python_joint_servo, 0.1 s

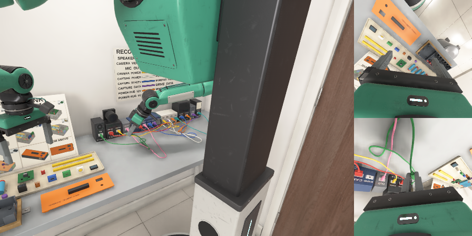R joints 25 33 -72 103 19 -55 33, 469 -62 96, 39 31 -87, -62 79 1, 10. L joints 18 68 -52 125 53 -78 77, 368 342 212, 0 0 -100, -41 91 0, 110. Torso joints 841. Base. Camera -291 397 548, 64 -66 -39, -70 -71 5
right.servo_j([0.445, 0.576, -1.252, 1.792, 0.333, -0.956, 0.584])
right.gripper.move(0.010)
left.servo_j([0.322, 1.192, -0.916, 2.185, 0.932, -1.358, 1.336])
left.gripper.move(0.110)
torso.move(0.841)
base.move(0.000, 0.000, 0.000)

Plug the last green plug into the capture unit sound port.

right.servo_j([0.415, 0.564, -1.185, 1.783, 0.264, -1.017, 0.701])
right.gripper.move(0.000)
